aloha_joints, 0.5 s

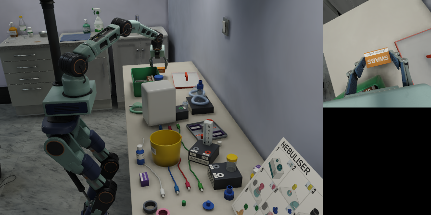R joints -46 65 8 50 12 41 139, 484 644 80, 7 47 -88, 99 -14 0, 83. Torso joints 347. Base. Camera 362 -1514 793, 6 90 -43, 100 -7 -2
[-0.811, 1.135, 0.136, 0.878, 0.212, 0.723, 2.421, 0.60, 0.347, 0.000, 0.000, 0.000]

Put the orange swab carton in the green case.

[-0.759, 1.139, 0.220, 0.745, 0.202, 0.933, 2.207, 0.59, 0.347, 0.000, 0.000, 0.000]
